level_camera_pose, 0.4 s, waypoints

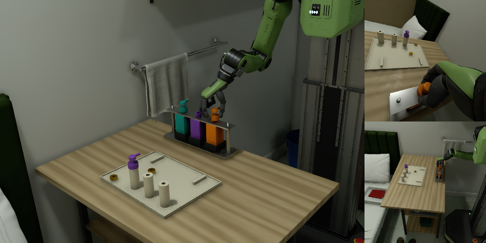R 94 595 1425, 10 99 -12, -99 9 -7, 27, tips 15 25 124, 24 67 125, 7 67 125, -10 43 56. Base. Camera 1505, -2 40 92, 100 5 0
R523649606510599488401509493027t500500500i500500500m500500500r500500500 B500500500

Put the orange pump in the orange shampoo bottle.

R524649606510599488401509493034t500496500i500504500m501504500
